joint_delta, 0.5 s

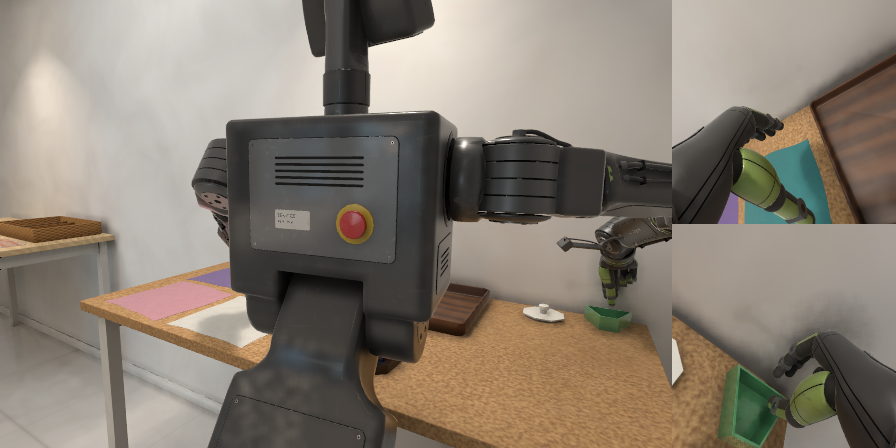R joints 85 55 -107 68 -125 32 -135, 646 -459 69, 15 -15 -98, 98 -13 17, 26, tips 15 29 125, 23 64 126, 7 76 126, -10 40 66, -22 39 60. L joints 55 31 -33 105 37 -102 37, 548 195 210, 0 0 -100, -100 0 0, 96, tips 15 12 123, 21 -106 124, 4 -106 125, -13 -107 122, -28 -104 102. Torso joints 412. Base. Camera -500 -217 386, 91 40 -14, 40 -92 1

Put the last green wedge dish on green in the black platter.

R413536582558190460754496t500500500i500500500m499491499r500500500l500500500 L499501501504500498501500 B500500500
